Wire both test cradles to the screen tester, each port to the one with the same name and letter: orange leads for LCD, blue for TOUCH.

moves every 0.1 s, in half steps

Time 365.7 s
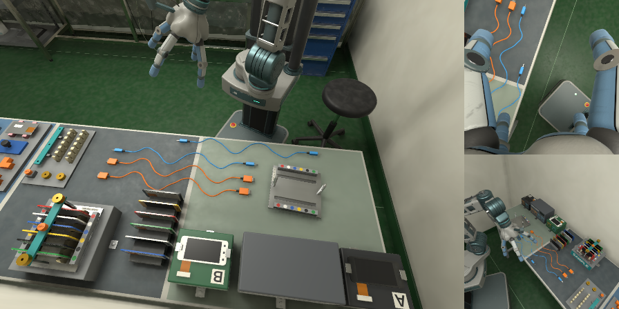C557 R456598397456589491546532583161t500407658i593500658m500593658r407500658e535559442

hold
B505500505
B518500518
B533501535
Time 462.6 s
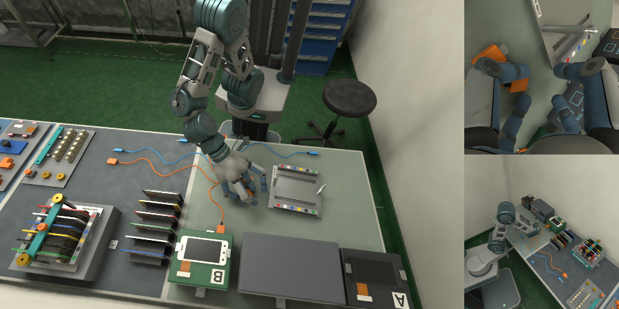C557 R513659320557571458498450413052t500465657i536500658m500535657r464500657e490562388

R504510501
R497504497
R488502492
R479500486
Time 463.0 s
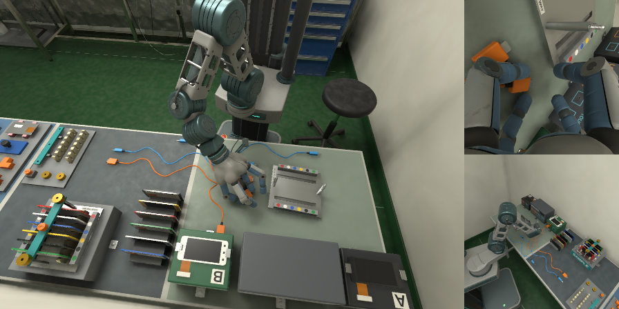C557 R511660318557571459498450413052t500465657i536500658m500535657r465500657e489562387

R474500482
R472500482
R473500484
R477500487
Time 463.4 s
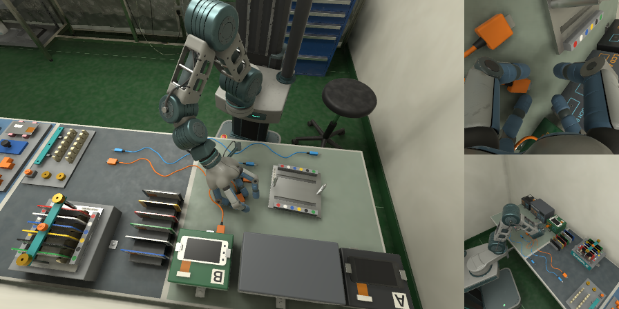C557 R506660315557571459498451413052t500465657i536500658m500535657r465500657e485564384

R482498489
R490492493499502502500
R494486498
R486478504498504499500
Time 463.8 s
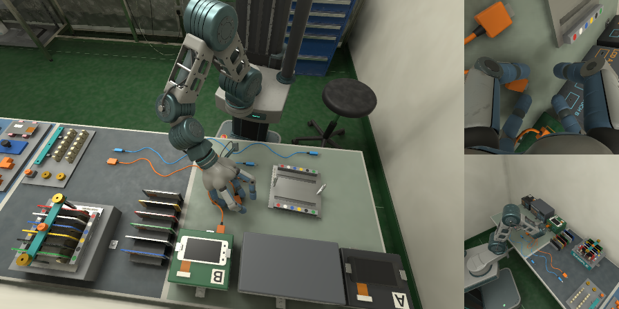C557 R504658314556571458498450413052t500465657i536500658m500535657r465500657e484564384

R473476507499508498500
R466482511497516495500
R466490511495524495500
R464496511493530494500
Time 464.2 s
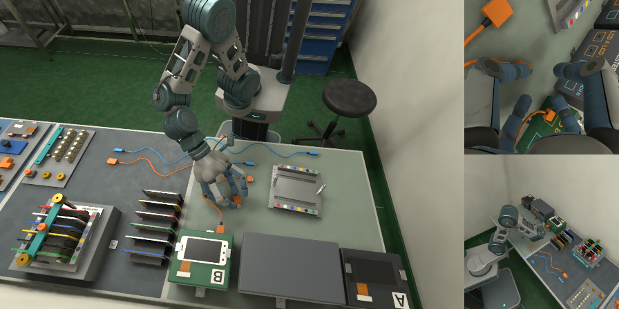C557 R496654315552568448484448416052t500465657i536500658m500535657r465500657e483562389

R464498511493530494500
R468500510495526496500
R475500507497520497500
R484502506497514497500
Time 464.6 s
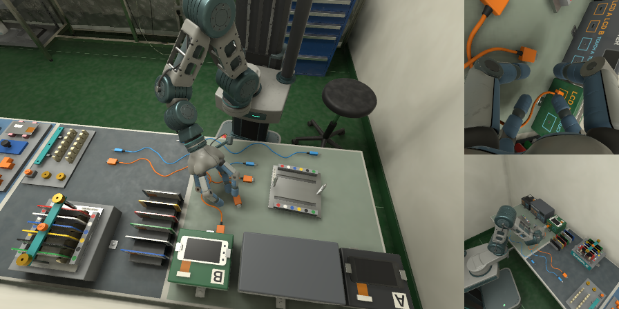C557 R490654317544564438468446422052t500465657i536500658m500535657r465500657e483561394

R488500505498508499500
R493500502500504500500
hold
hold
hold
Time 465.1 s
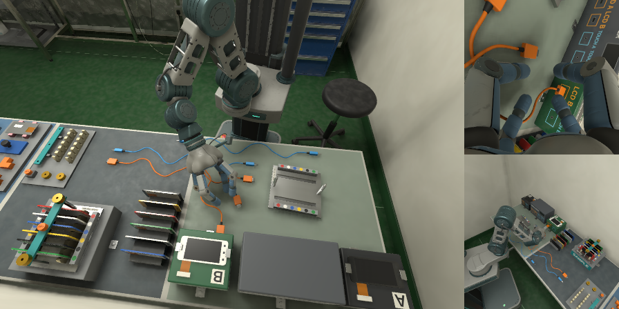C557 R488654317542564436466446423052t500465657i536500658m500535657r465500657e483561395

R513502499500508500500
R525504501498518499500e548494507
R534504499498526501500e568492511
R540506499499530502500e582494511
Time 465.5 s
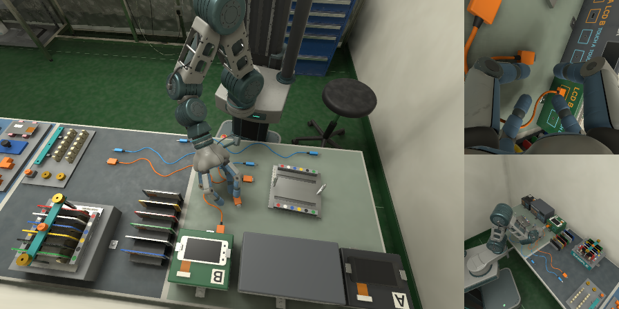C557 R493655317535563431457445428052t500465657i536500657m500535657r465500657e491560396

R537510500500532500500e589498509
R537514502500530500500e583502509
R529516502500522500500e555504505
R516516501500512500500e527502501
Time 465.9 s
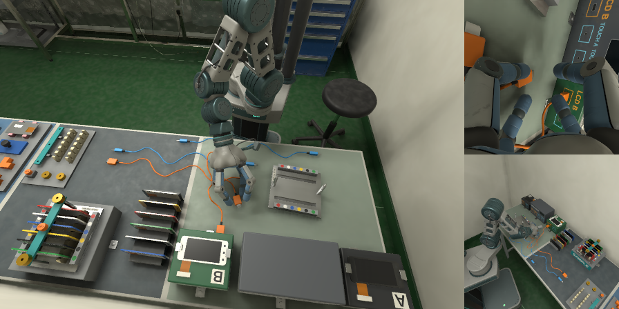C557 R500658317520563425443445439052t500465657i536500658m500535657r465500657e507560397

R508514500e509506496
R506510500500502500500
hold
hold
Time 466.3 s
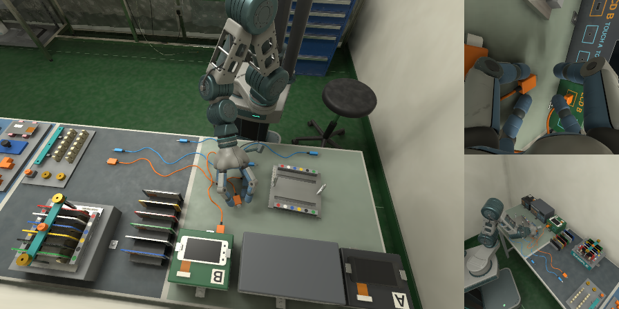C557 R501660317518563425442445440052t500465657i536500658m500535657r465500657e508561397

hold
R500504500t500511500i488500500m500489500r511500500
R498508499
R499510498t500512500i488500500m500488500r512500500
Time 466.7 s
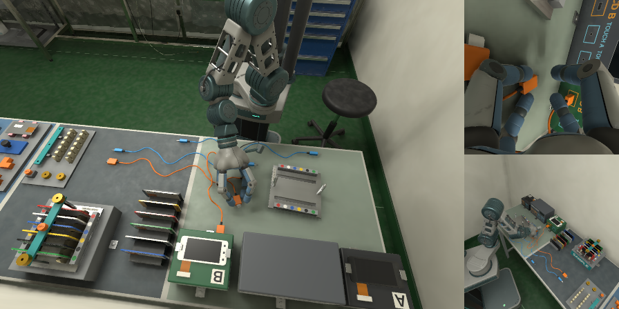C557 R501661317518563425442445440038t500473657i529500658m500529657r472500657e507561396

R501508498i487500500m500488500r505500500e502506499
Rt500504498i494500498m500495498r506500498
Rt500513493i484500490m500484491r519500490
R500502500t500521488i475500482m500476483r531500481
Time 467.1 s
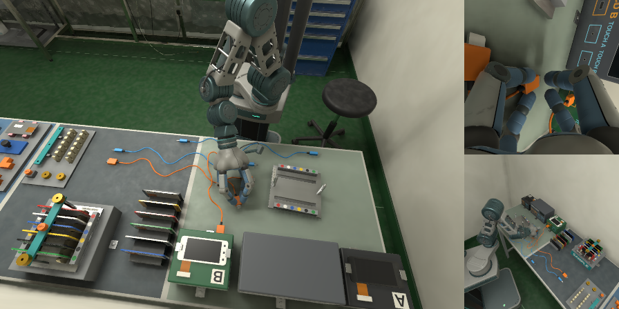C557 R501661317518563425442445440024t500475657i517500655m500518655r475500657e508562396

R502496501t500523487i475500482m500474482r534500479e509504505
R500480500t500520490i486500491m500486491r530500482e525498515
R502468501t500513494i495500498m500495498r522500489e533494522
R500464500t500508496i502500501m500502501r515500493e533492522
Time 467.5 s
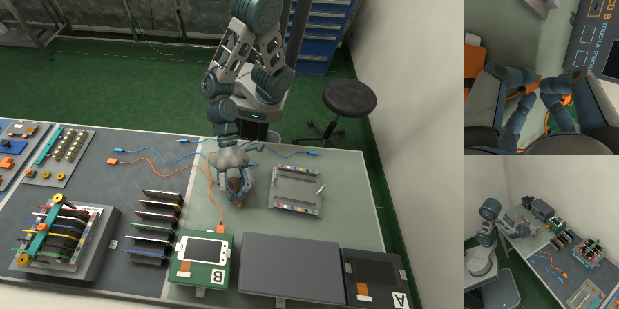C557 R501658317518563425442445440015t500477656i509500650m500510650r475500657e512562399

R500468500t500508497e530494519
R500480500r516500493
hold
hold
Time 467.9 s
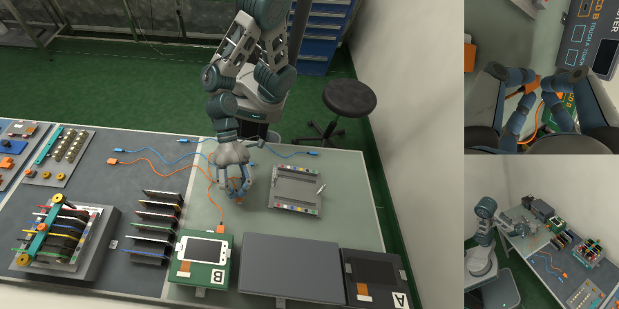C557 R501653317518563425442445440019t500475657i511500651m500513651r475500657e516561402

R500500500
hold
R500496500
R500478500
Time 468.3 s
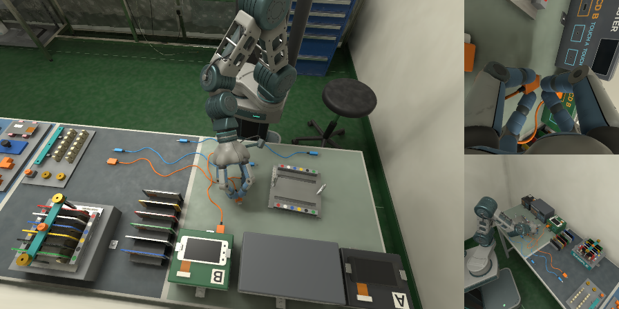C557 R501652317518563425442445440019t500475657i511500651m500513651r475500657e516561402

R507458498
R529450487500504500500
R553452474502510501500
R577464464501518502500
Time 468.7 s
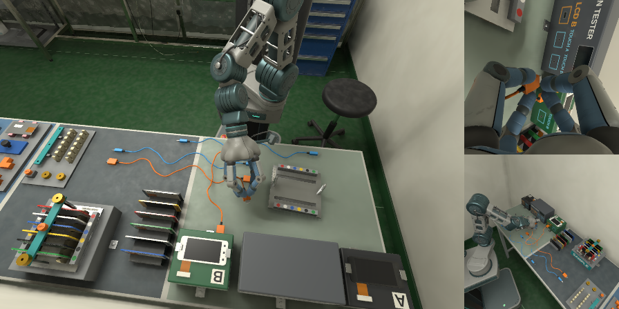C557 R509643313515564425439446442019t500475657i511500651m500513651r475500657e526558407

R591478457501524502500t500512495i495500498m500495498r519500491
R598484455500524500500t500515494i492500496m500492496r523500489
R598486455499524502500t500517492i489500494m500489494r526500486
R596488454501526502500t500519491i488500492m500487492r529500483
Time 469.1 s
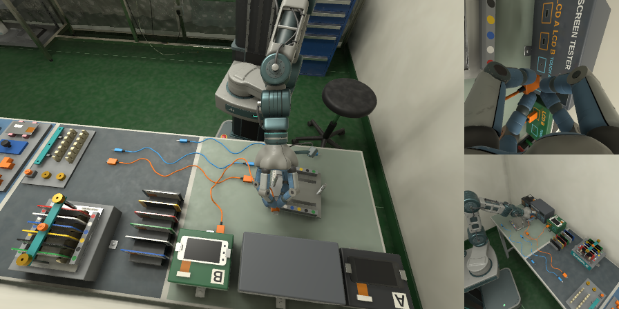C557 R529639304501565424431445453016t500476657i509500650m500511651r475500657e539558413

R594494456501526502500t500520489i485500490m500485490r533500481
R566518465499520502500t500521489i484500489m500484489r534500479
R534542476500512500500
R508546486500506500500
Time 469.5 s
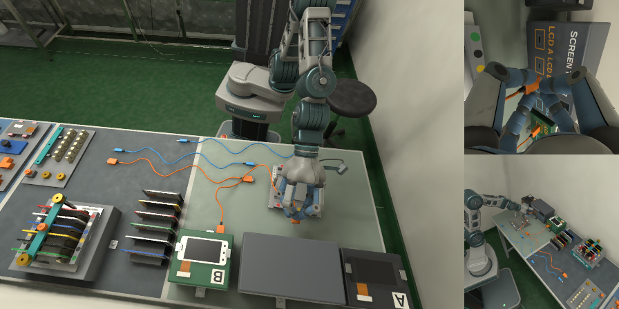C557 R540644297491565425425446462014t500477656i508500650m500510650r475500657e546561407

R500532492t500515493i492500495m500491495r527500486
R501516498t500510496i499500500m500499499r518500491
Rt500508497i502500501m500501501r516500493
hold
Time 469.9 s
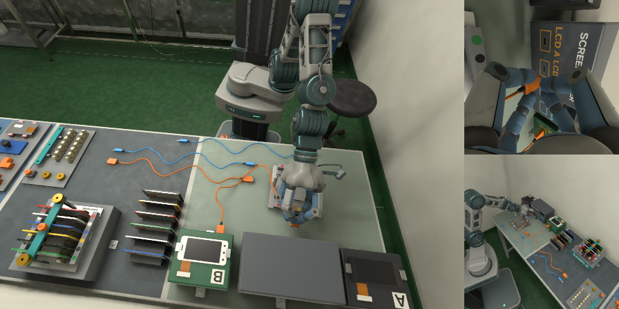C557 R540647296491565424425445462018t500476657i510500651m500512652r475500657e547562404

hold
R498510491
R497520482501502498500
R496524478
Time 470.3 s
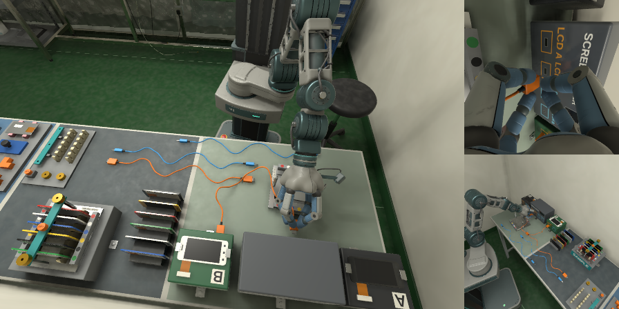C557 R540650294491565425425446463018t500476657i511500651m500513652r475500657e546563401

R496520478499500498500
R495512480
R496508484
R500502485
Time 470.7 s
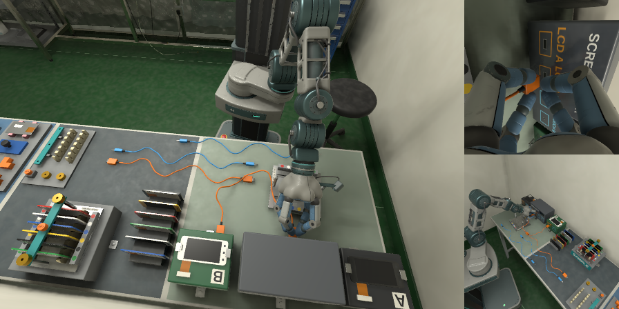C557 R539653290491565424424446463018t500476657i511500651m500513652r475500657e546565396

R499500487
R498500487
R497500489
R499500489
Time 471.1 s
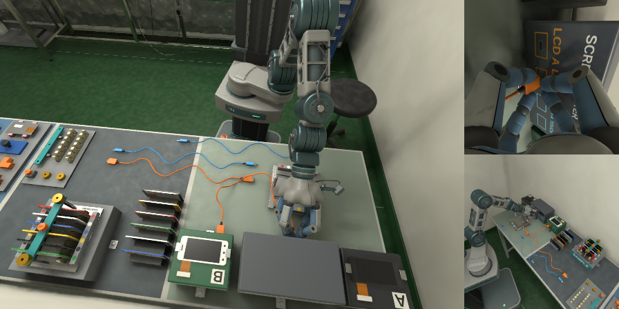C557 R539653288491565424424446463018t500476657i511500651m500513652r475500657e545566394

R499500489
Rt500511495i496500497m500495497r520501490
Rt500514494i492500496m500492495r524501488
Rt500516492i489500493m500489492r527501485
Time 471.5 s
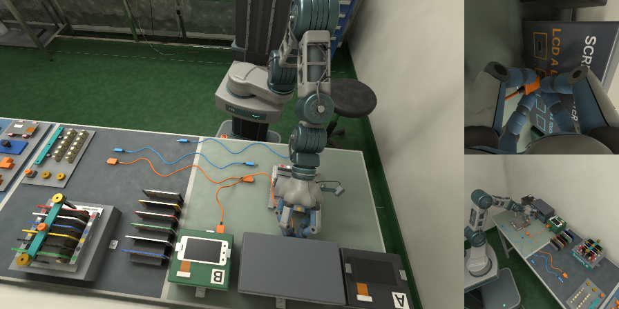C557 R539653287491565425424446463016t500476657i509500650m500511651r475500657e545566393

Rt500518491i488500492m500487491r530501483
Rt500524487i481500486m500480485r538501475
R500500494499500502500t500534476i468500470m500467470r551501456
Rt500536475i467500468m500466468r552501453
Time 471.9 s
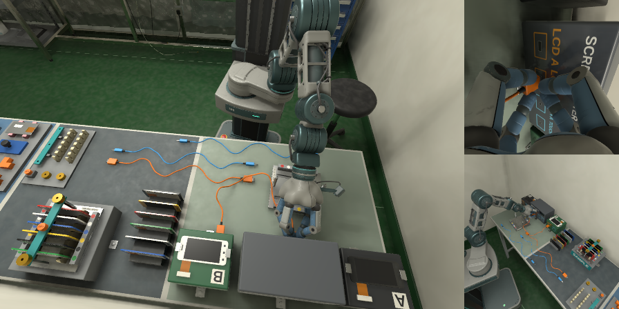C557 R539653287491565425425446462013t500478655i507500649m500509650r476500657e545566393

R500500492499500504500m500466468
R501500490498500506500t500534477
R500500485500500508500
R501500484500500508500
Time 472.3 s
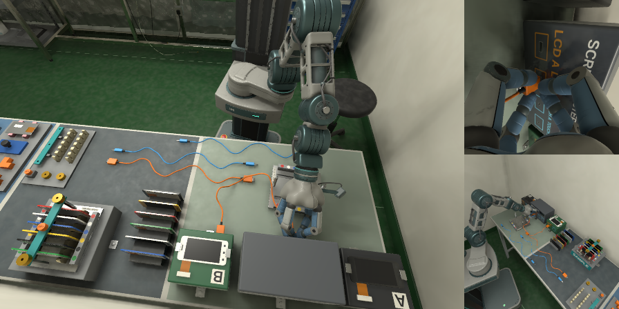C557 R539653286488566426427443462012t500478655i507500648m500509650r475500657e546567392

R497500481497500503500
R496500478
R496502476
R497500481
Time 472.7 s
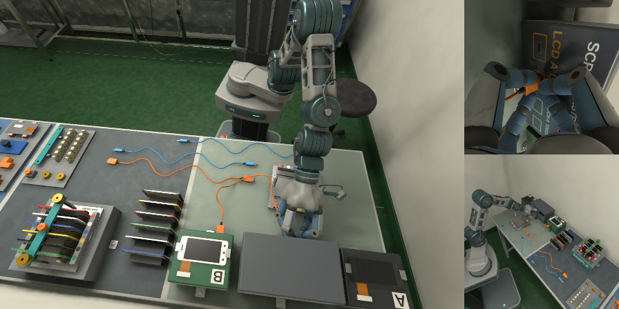C557 R539653285488566426428443462012t500478655i507500648m500509650r475500657e547567391

R497500481t500534476r552500454
R497500481496500499500
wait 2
R498500479
R496500476
Re500510492
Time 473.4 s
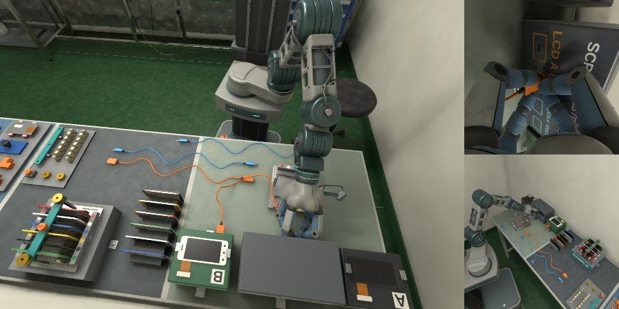C557 R539653285488566426428443461012t500479655i507500648m500509650r475500657e547567390

hold
R498498487
R499498498
R499498502
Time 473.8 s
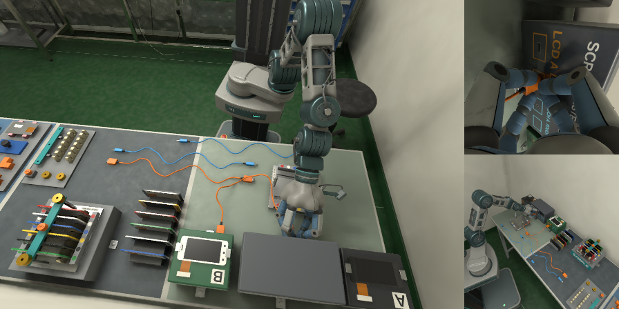C557 R539653285488565425427443462012t500479655i507500648m500509650r475500657e547568392

R499498504
R498498499
R497498495
hold
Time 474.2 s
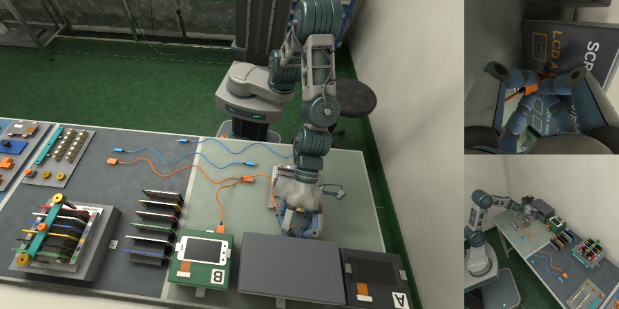C557 R539653285488565425427442462012t500479655i507500648m500509650r475500657e547567392

hold
R500500500500500500500
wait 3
Rt500530481i472500475m500470474r547500463
Rt500513493i487500491m500486491r523500488
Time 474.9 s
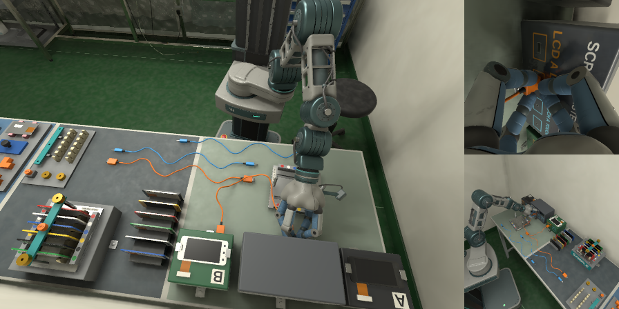C557 R539653285487565425428442462012t500478655i507500649m500509650r475500657e547567392

R499498498t500499500i501500500m500501500r499500500
Rt500497500i504500500m500504500r497500500
Rt500496500i505500500m500505500r496500500
Rt500490501i517500504m500516504r492500500
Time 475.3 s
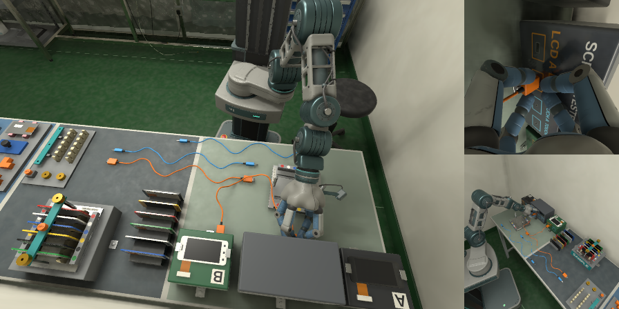C557 R539653285488565425427442462020t500474655i512500649m500513649r471500657e547567392

Rt500487502i520500506m500521506r491500500
Ri522500507m500526508r493500500
Rt500497501i523500507m500527508r498500500
Ri524500507m500528508
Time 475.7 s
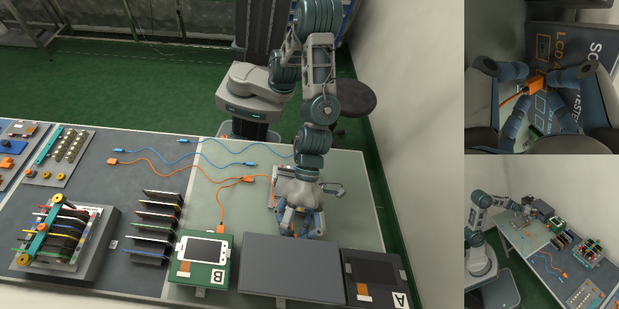C557 R540653287488565425428443462041t500463657i523500652m500523652r464500657e547567392

Ri526500508m500529508
R495494488i527500508m500531508
R494494492i527500508m500532508
R496490501496502499500i528500507m500532507
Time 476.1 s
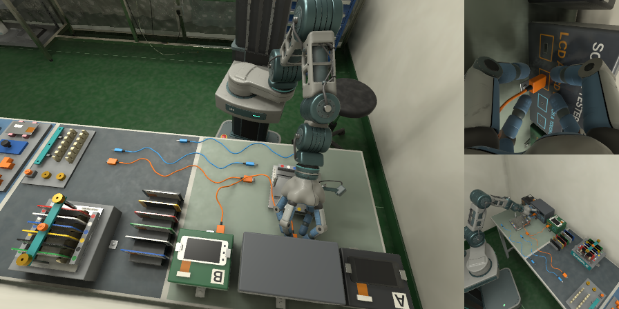C557 R540653289488566425427443462049t500464657i531500656m500532656r464500657e548567394

R497482512496506499500i527500506m500530506
R493464525498512499500i523500504m500527504
R483450539500518500500m500519502
R456450546500526500500i509500500m500504500
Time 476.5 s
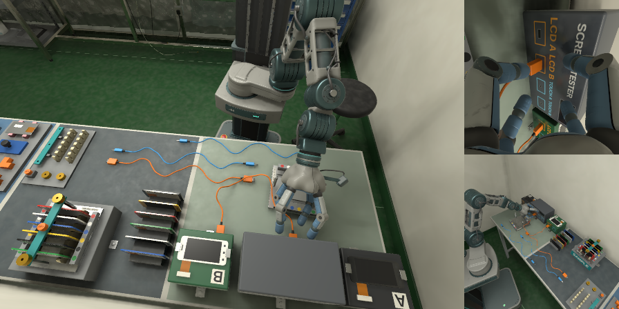C557 R537645295481564426424443470076t500464657i554500661m500559661r464500657e549563401

R427460546500530500500i490500498m500483498
R408470540500532500500i482500497m500478497
R400478536500534500500i482500497m500481497
R398484536500534500500
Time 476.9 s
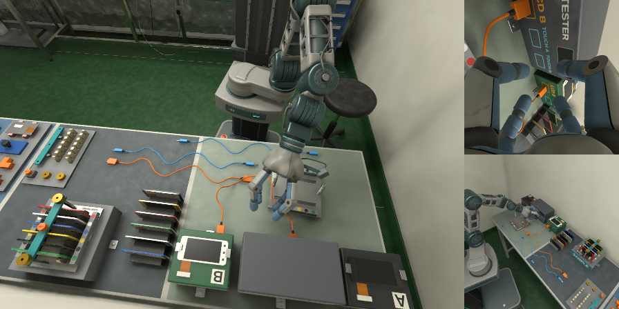C557 R517639304464564432419443489056t500464657i539500658m500539658r464500657e547561408

R399490534498534499500
R397492533498534499500
R397496533500534500500m500499500
R399498534500532500500
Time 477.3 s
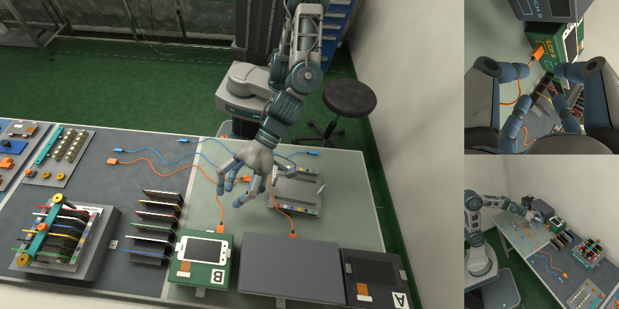C557 R495638311449564443418443510053t500464657i536500658m500536658r464500657e543560408

R397498533500532500500
R397500533500534500500
R400500532498534499500
R400500532498534501500
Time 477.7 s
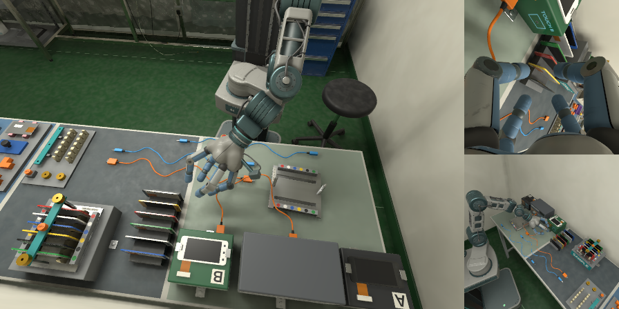C557 R473638319437564456423444530053t500464657i536500658m500536658r464500657e538560404

R397500533499532502500e473512470
R397500533500532500500
R399500534498532499500
R395502533498534501500
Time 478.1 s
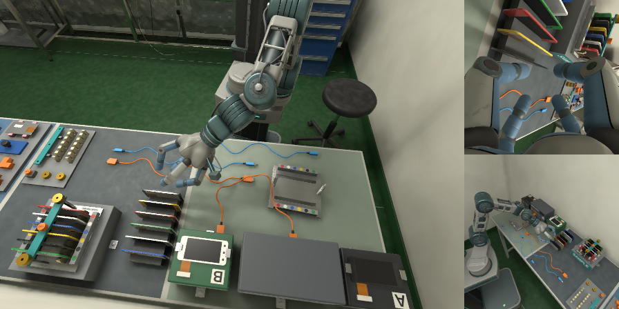C557 R450638326428564472432444548053t500464657i536500658m500536658r464500657e531563397

R397504533499534502500
R400506532500532500500
R398512531498532499500
R398520531498532501500
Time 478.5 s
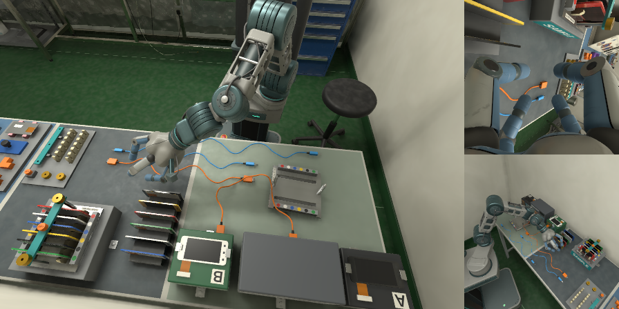C557 R428640333423564490446445564053t500464657i536500658m500536658r464500657e520566387

R400526532499532502500
R401532532499532502500
R406538530499532502500
R421540528499526502500
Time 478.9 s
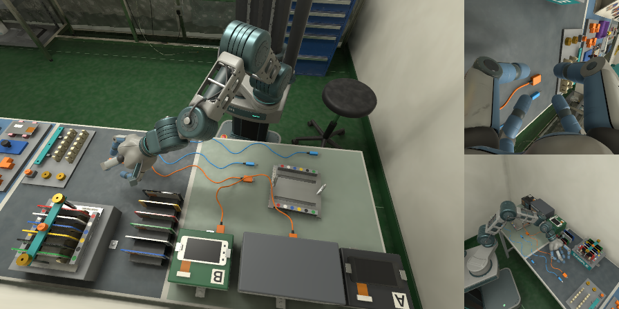C557 R407648340423563508463445575053t500464657i536500658m500536658r464500657e505574376

R440538522499518502500
R462532518498512501500
R480526511
R493514504500502500500
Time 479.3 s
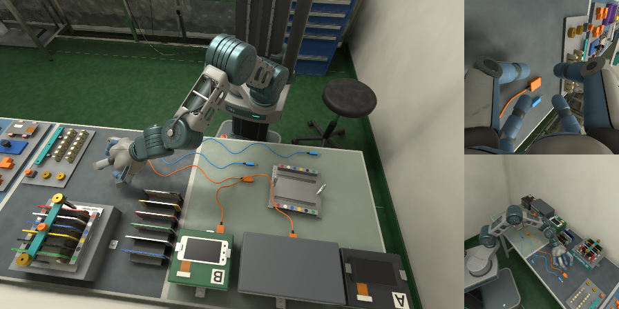C557 R400654344423563514469445578053t500464657i536500658m500536658r464500657e496579372

hold
hold
hold
R490502514500498500500
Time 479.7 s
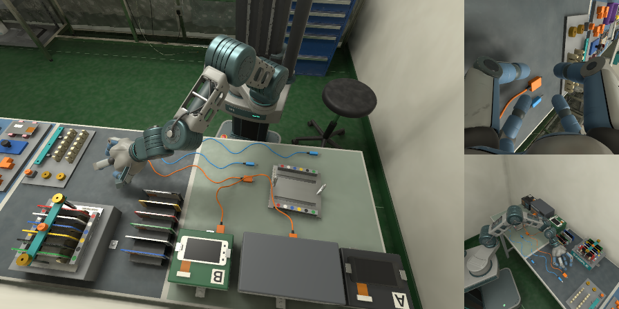C557 R400654344423563514469445577053t500464657i536500658m500536658r464500657e496580372

R476506526500496500500e491500518
R467510536500494500500
R467516536500494500500
R473518528
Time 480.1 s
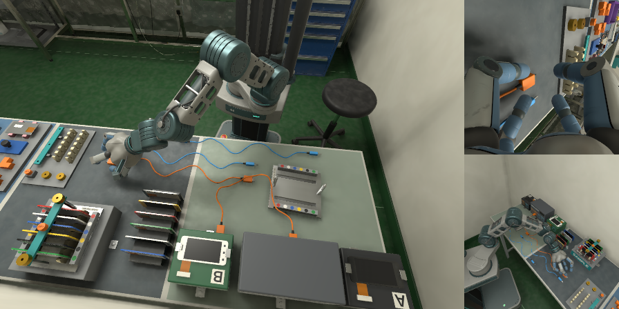C557 R393657351423563511466445576053t500464657i536500658m500536658r464500657e493579376

R482520520498498499500
R493516510
R497510503
hold
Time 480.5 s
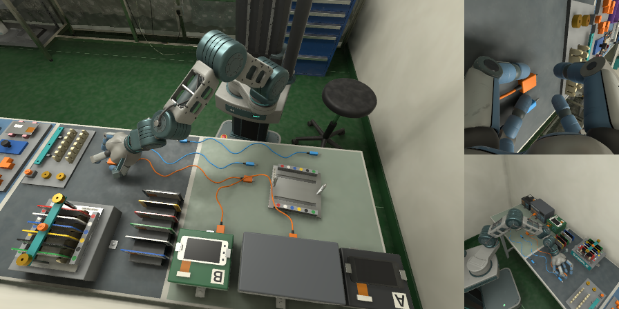C557 R391660353423563510466445576053t500464657i536500658m500536658r465500657e490580376

hold
R500504500t500505501i494500500m500494500r505500501
R500508500t500511501i488500500m500488500r511500501
R500512500t500511500i488500500m500488500r511500500
R499512502t500513500i488500500m500487500r512500500
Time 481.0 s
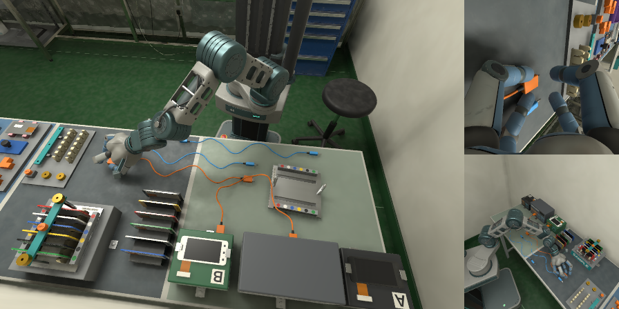C557 R391661353423563510466445576035t500473658i527500658m500527658r473500658e490580376

Rt500502500i491500500r501500500
Rt500509495i489500494m500489494r513500494
R498504501t500518489i479500486m500479486r526500485
R498496499t500524486i473500480m500473480r535500478
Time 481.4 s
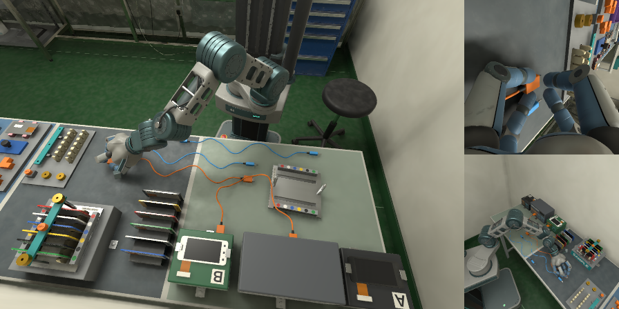C557 R391661353423563510466445576019t500476657i513500653m500513653r475500657e490580376

R498482499i480500485m500479485r534500479
R500468500t500517492i491500495m500491494r527500485
R500464500t500510496i499500500m500499500r518500491
R500468500t500508496i502500501m500502501r516500492
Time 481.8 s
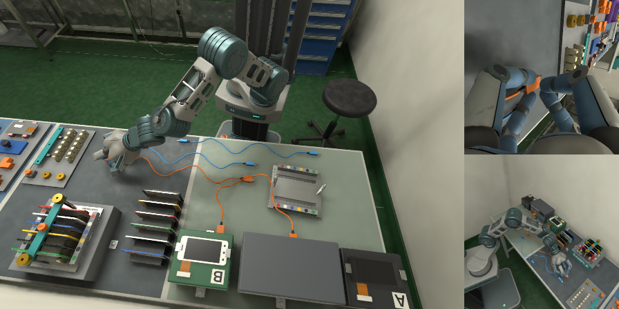C557 R391656353423563510466445576015t500476657i510500650m500510650r475500657e491578378

R500480500t500509496
hold
hold
hold
